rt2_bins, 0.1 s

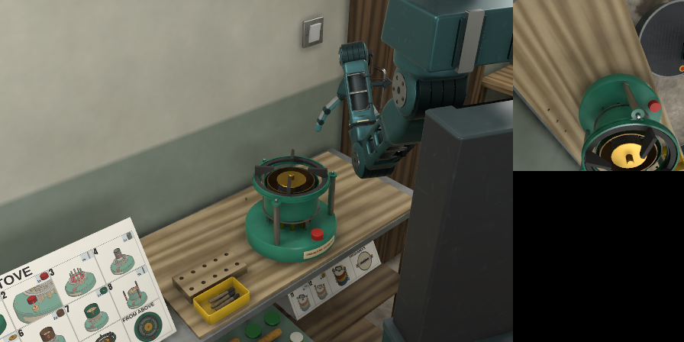R 538 -81 310, 0 0 -100, -83 56 0, 148, tips 0 -98 144, 85 49 144, -85 49 143. Base. Camera -667 501 1008, 82 -20 -54, -26 -97 -3

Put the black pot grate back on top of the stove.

0 128 126 128 128 128 128 0 128 128 128 128 128 128 128 128 128 128 128 128
